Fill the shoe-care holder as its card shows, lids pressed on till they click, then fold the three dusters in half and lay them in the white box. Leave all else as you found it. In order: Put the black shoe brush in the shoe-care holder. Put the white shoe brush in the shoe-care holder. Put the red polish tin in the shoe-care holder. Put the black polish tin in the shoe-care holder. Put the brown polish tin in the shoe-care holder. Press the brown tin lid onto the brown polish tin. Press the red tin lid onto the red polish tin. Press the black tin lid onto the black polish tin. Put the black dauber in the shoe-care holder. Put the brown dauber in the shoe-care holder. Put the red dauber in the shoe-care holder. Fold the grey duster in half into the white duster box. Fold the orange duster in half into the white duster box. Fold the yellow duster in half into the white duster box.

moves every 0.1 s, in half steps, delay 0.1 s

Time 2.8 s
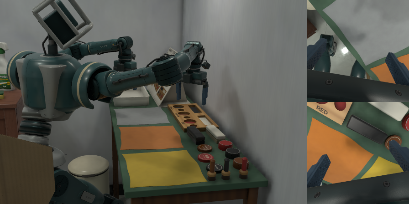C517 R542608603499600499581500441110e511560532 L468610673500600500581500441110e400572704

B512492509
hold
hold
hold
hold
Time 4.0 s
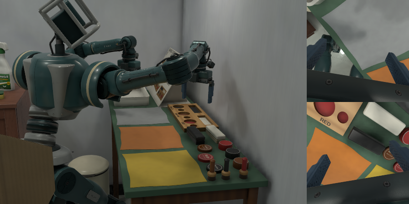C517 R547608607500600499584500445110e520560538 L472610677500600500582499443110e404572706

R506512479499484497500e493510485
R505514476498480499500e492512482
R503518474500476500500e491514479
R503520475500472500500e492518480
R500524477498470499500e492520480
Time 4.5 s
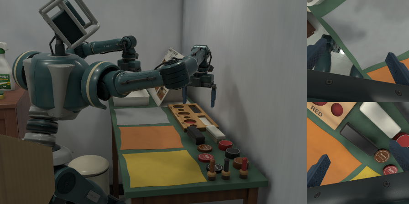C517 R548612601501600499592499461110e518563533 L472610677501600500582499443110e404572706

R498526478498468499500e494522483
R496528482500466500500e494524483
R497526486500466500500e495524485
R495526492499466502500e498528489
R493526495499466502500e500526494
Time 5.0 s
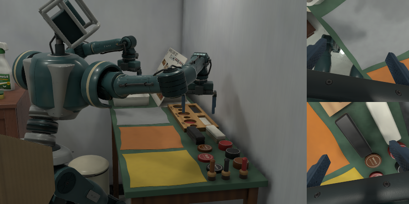C517 R547619596501600499600499494110e516571528 L471610677500600500582499443110e404572706

R492524497500468500500e498520493
R492520499500472500500e500518496
R493516502500476500500e503520499
R495514502500480500500e501512498
R497510503502486501500e502510501
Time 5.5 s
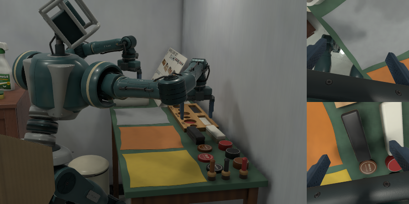C517 R545624596500600500599500517110e516575527 L472610677500600500582499443110e404572706

R497506501499492502500e502506501
hold
hold
hold
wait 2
R500510500501500498493
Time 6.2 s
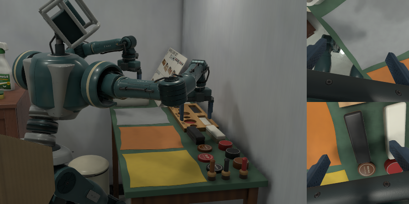C517 R545625596500600500598500522110e517576527 L471610677500600500582499443110e404572706

R500520500
R503530499500500500493
R503536499
R503538499500500500493
R502538501
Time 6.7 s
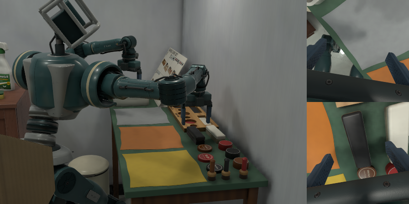C517 R545631596500600500598500522097e516576527 L472610677500600500582499443110e404572706

R502538501500500500493
R502538501
R503530499501500498493
R500522500
R500510500500500500493
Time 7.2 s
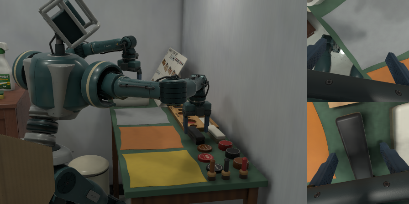C517 R545641596500600500598500522076e517576527 L472610677500600500582499443110e404572706

hold
R500500500500500500493
hold
R500500500500500500493
hold
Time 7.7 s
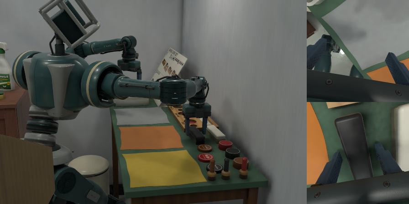C517 R545642596500600500597500522062e517576527 L471610677500600500582499443110e404572706

R500500500500500500493
hold
R500500500500500500493
hold
R500500500500500500493
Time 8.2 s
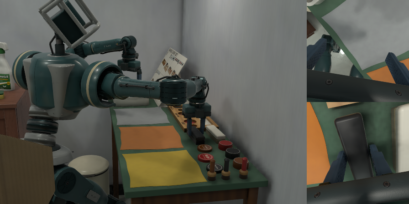C517 R545642596500600500597500522041e517576527 L471610677500600500582499443110e404572706

hold
hold
hold
R500500500500500500493
R500500500500500500504
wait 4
R500480500
R499460504
R498446516
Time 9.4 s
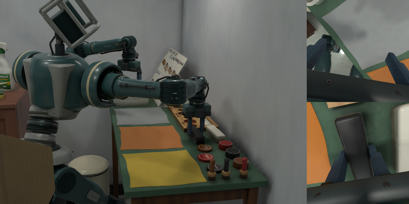C517 R545641596500600500597500522039e517576527 L472610677500600500582499443110e404572706

R499448536
R501462560
R501480579
R500490587502502501500
R500492592
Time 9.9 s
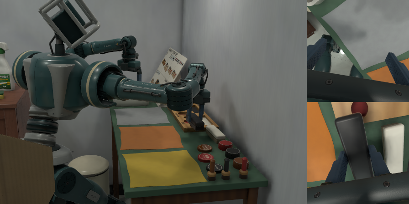C517 R545630608500600500598500522039e524584537 L471610677500600500582500443110e404572706

R500492592500502500500
R499492594
R500492592500502500500e521524598
R500494592e516502589
R502498592501502498500e512488583
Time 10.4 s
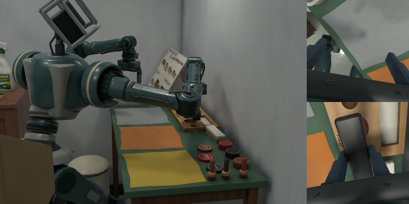C517 R545628632499600500598501520039e532596562 L472610677500600500582500443110e404572706

R504502593501502498500e506486581
R505504591
R505504591
R505506591
R505506591501502498500
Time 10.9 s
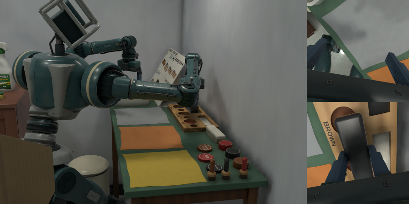C517 R546629657500600500598500519039e533594586 L472610677500600500582500443110e404572706

R503506591
R503506589
R503504572
R503502548
R502502524
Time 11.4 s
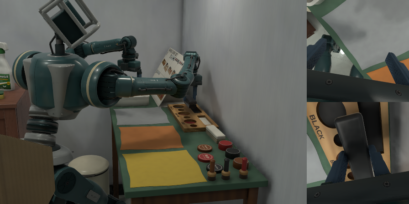C517 R547630680500600500598500518039e527591609 L471610677500600500582500443110e404572706

hold
hold
hold
hold
hold
R504502501
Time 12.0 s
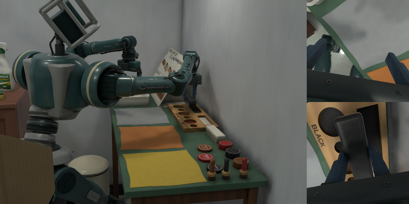C517 R547631683500600500598500518039e525591612 L472610677500600500582499443110e404572706

R506504502
R508504503
R510504502
R510506502500502500500
R509506503
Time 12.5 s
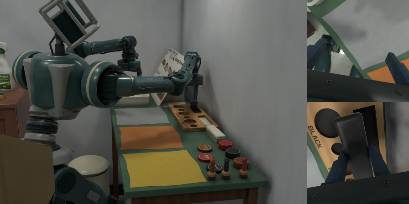C517 R549632683500600500598500518039e525591613 L471610677500600500582499443110e404572706

R509506503
R509504503
R508506501
R508506501
R510506502
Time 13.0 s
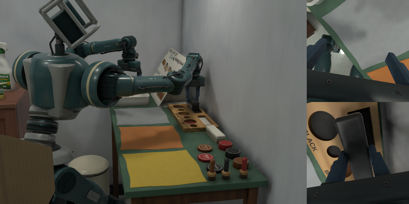C517 R551634684500600500599500517039e524591615 L471610677500600500582499443110e404572706

R509506503
R509506503
R510506502
R510504502
R508504503
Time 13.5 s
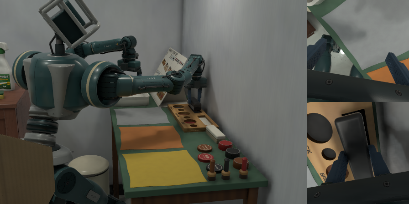C517 R554635684500600500599500517039e523590617 L472610677500600500582499443110e404572706

R506504502
R504506501
R502508501
R500510500
R500508500
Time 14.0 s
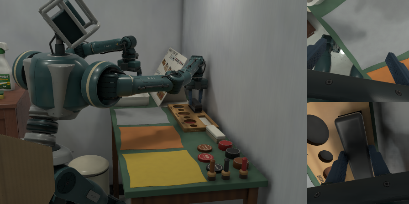C517 R555637685500600500599500517039e522590618 L472610677500600500582499443110e404572706

R500508500
R500508500
R500510500
R500508500
R500508500
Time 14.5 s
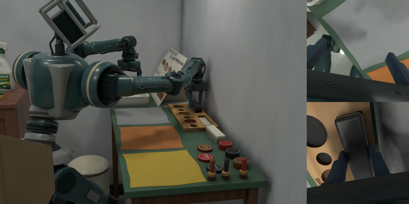C517 R555639685500600500599500517039e522592618 L472610677500600500582499443110e404572706

R500508500
R500510500
R500508500
R500506500
hold
R500500500
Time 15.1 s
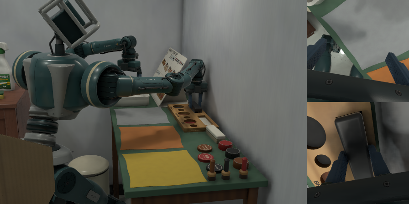C517 R555641685500600500599500517039e522593618 L471610677501600500582499443110e404572706

hold
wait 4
R498500499500500500517
hold
hold
hold
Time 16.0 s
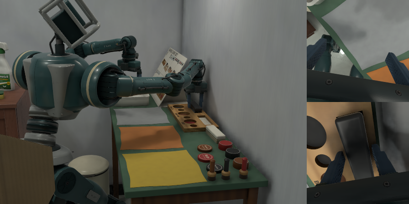C517 R555641685500600500599500517055e522593617 L471610677500600500582499443110e404572706

hold
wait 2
R500484500
R498468499
R496458499
R496458499
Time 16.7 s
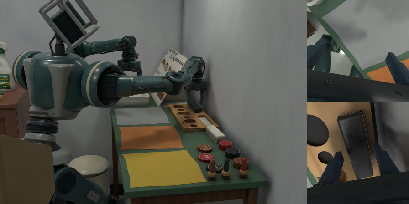C517 R554637685500600500599500517056e522591617 L471610677500600500582499443110e404572706

R498472499
hold
hold
hold
R501496481
R501492458
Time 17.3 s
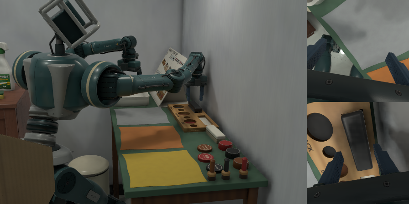C517 R554632684500600500599500517056e522589617 L472610677500600500582499443110e404572706

R500490432
R498488418499498502500
R501486411
R504488410
R505494410499498502500
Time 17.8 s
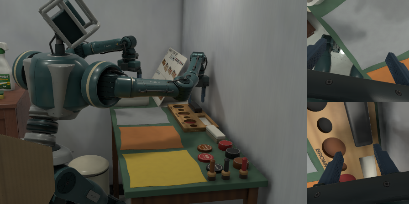C517 R554629667500600500598500518056e531593599 L472610677500600500582499443110e404572706

R510498410e514500411
R514500409500498500500e509496412
R514500409500498500500e504494414
R514500411499498502500
R516500412499498502500
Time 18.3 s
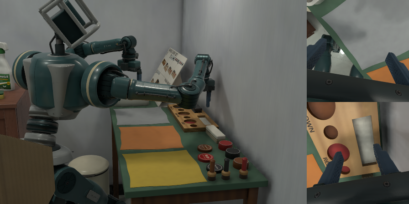C517 R557628641501600500598499520056e534593570 L472610677500600500582499443110e404572706

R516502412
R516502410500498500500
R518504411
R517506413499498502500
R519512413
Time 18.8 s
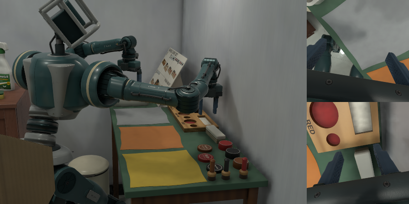C517 R562628620501600501598499521056e531590553 L471610677500600500582499443110e404572706

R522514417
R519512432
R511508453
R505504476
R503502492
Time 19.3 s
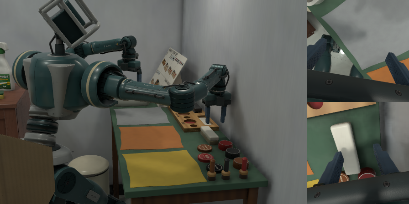C517 R566631601499600500598500522056e525585539 L471610677500600500582499443110e404572706

hold
hold
R491504497
R482510491500502500500
R475518487500506500500
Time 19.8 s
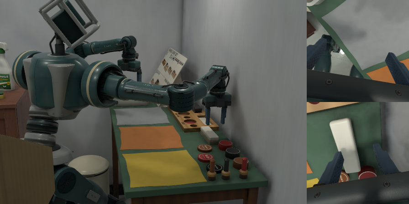C517 R565632599500600500598500522056e524584537 L472610677500600500582499443110e404572706

R473526486500506500500
R479534488500504500500
R488538493
R494534498500502500500
R498524499
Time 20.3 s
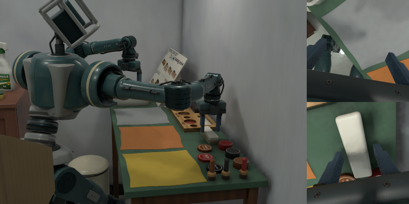C517 R560640596500600500598500518056e521581532 L471610677500600500582499443110e404572706

R500512500
hold
hold
R500500500500500500493
hold
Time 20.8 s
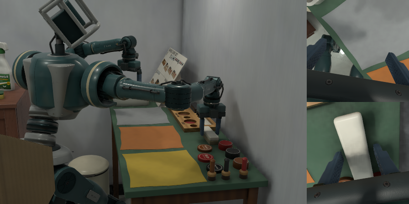C517 R560642596500600500598500518056e521581532 L471610677500600500582499443110e404572706

R500500500500500500493
R500500500500500500493
R500500500500500500493
R500500500500500500493
hold
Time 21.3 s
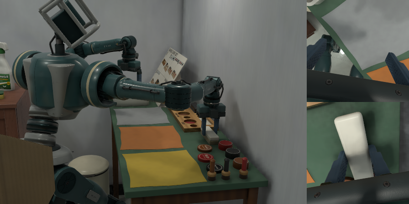C517 R560642596500600500598500518039e521581532 L471610677500600500582499443110e404572706

hold
R500500500500500500493
R500500500500500500504
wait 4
R500480500
R500462504
R501454522
R500458540
R502472563
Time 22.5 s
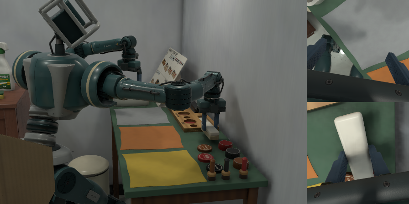C517 R560636598500600500598500518039e522582533 L471610677500600500582499443110e404572706

R502488580
R502498588
R502498588e530528579
R502498588e525522582
R503498591e520520584
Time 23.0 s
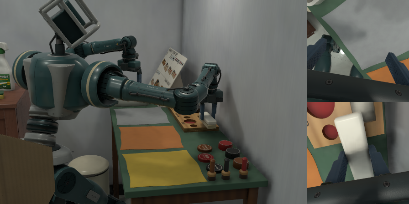C517 R560632618499600500598501518039e530591551 L472610677500600500582500443110e404572706

R503504589e516516585
R504510582
R504512565
R502510546
R502506522
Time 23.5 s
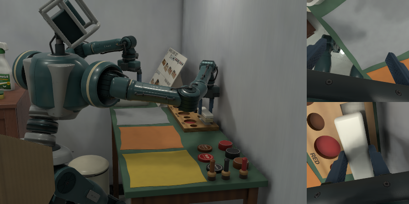C517 R561634640499600500598501517039e534595572 L472610677500600500582500443110e404572706

hold
hold
hold
R500500500
R502502501
R502506501
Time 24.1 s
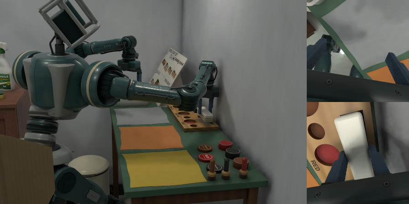C517 R561635643500600500598500518039e534595575 L472610677500600500582499443110e404572706

R502506501
R502506501
R500508500
R500510500
R501508498
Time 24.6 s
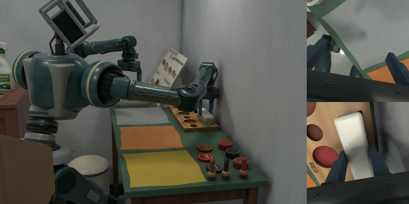C517 R562637643500600500598500518039e534596575 L472610677500600500582499443110e404572706

R501508498
R500510500
R500510500
R500508500
R500508500
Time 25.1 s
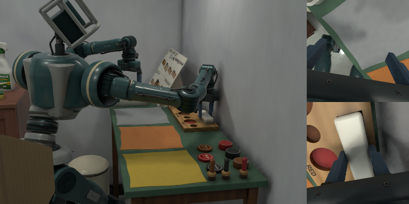C517 R562640643500600500598500518039e533597575 L472610677500600500582499443110e404572706

R500508500
R500508500
R500510500
R500500500
hold
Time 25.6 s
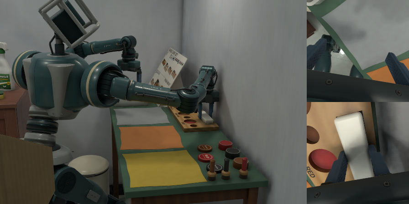C517 R562641643500600500598500518039e533597574 L471610677501600500582499443110e404572706

hold
hold
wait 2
R500500500500500500517
hold
hold
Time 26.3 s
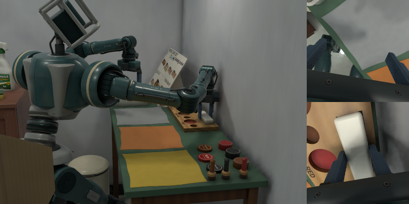C517 R562641643500600500598500518046e533597574 L471610677500600500582499443110e404572706

hold
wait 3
R500488500
R498470499
R497460501
R498460499
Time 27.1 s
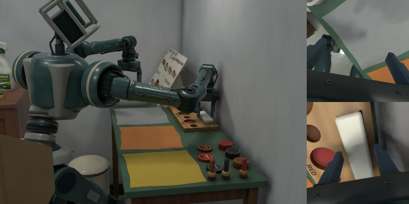C517 R562638643500600500598500518056e533596575 L472610677500600500582499443110e404572706

R498474499
hold
hold
hold
R501496479500500500512
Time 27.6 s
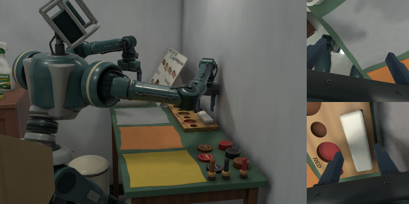C517 R561632643500600500598500518056e534595575 L472610677500600500582499443110e404572706

R501492456
R503488429
R504488414
R509490405
R512494404
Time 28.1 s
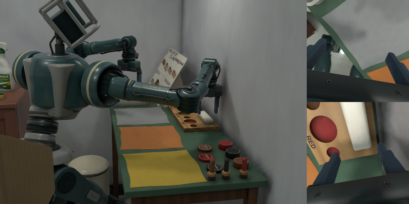C517 R562630627500600500598500517068e533593562 L472610677500600500582499443110e404572706

R514500405
R516500406
R516500406
R516500406
R516502406
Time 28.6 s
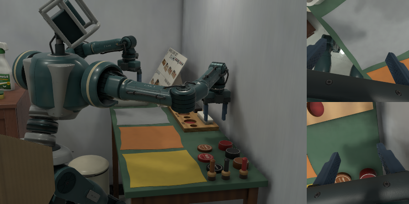C517 R567629601500600500598500518068e526586541 L472610677500600500582499443110e404572706

R516506406
R515514407
R516520412
R513518430
R509516452
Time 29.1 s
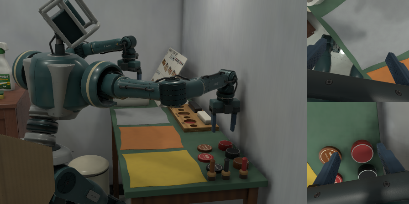C517 R571632578500600500598500518068e517577527 L471610677500600500582499443110e404572706

R505510476e491498490
Re497502497
hold
hold
R502510501
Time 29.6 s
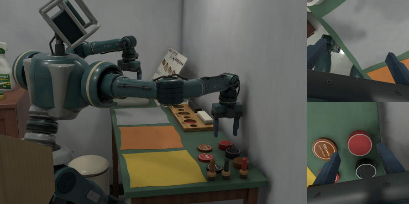C517 R572634573500600500598500518068e514575524 L471610677500600500582499443110e404572706

R504522500
R506536500
R504542501
R502536501
R500526500
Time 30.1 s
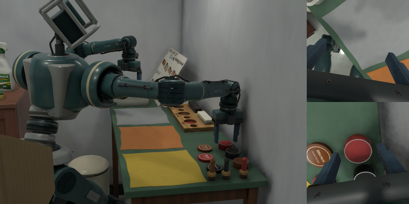C517 R573641573500600500598500518068e515576525 L472610677500600500582499443110e404572706

R500514500
hold
hold
R500498500500500500495
hold
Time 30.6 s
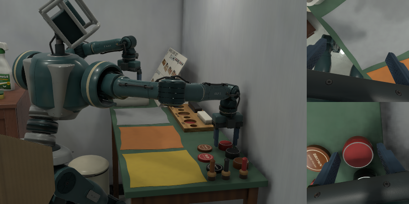C517 R572644573500600500598500518068e516576526 L471610677500600500582499443110e404572706

R500500500500500500495
R500500500500500500495
R500500500500500500495
R500500500500500500495
R500500500500500500495
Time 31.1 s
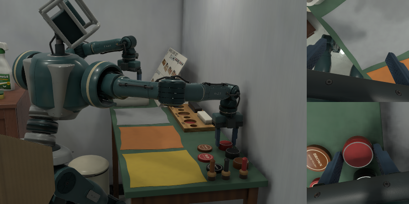C517 R573644573500600500598500518055e516576526 L471610677500600500582499443110e404572706

hold
R500500500500500500495
R500500500500500500495
R500500500500500500504
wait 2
R499480502
R496458505
R487446517
R477448534
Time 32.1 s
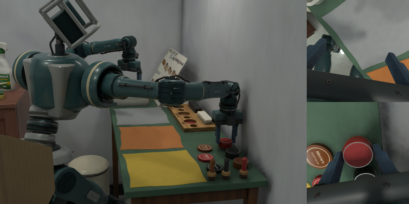C517 R572640574500600500598500518055e515576525 L472610677500600500582499443110e404572706

R467466556
R458484574
R452494584
R451496586
R452496584
